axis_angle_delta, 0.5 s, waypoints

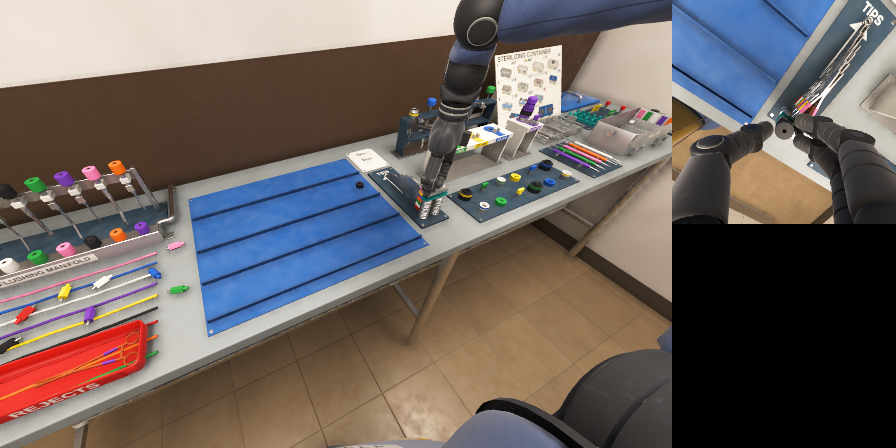R 629 -404 123, 1 0 -100, 70 -72 0, 26, tips 0 -25 177, 15 23 178, -15 24 178. Base. Head -14 44. Camera 134 -27 538, 69 -17 -70, -24 -97 0

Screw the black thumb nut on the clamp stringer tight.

position: 0.1 -0.1 0.0; rotation: 0.06 0.07 -1.00 2.7; gripper: 1.4; thumb: 0.0 0.4 -0.1; index: 0.0 -0.8 0.0; middle: 0.0 -0.9 0.0
base: 0.0 0.0 0.0
head: 0.1 0.0
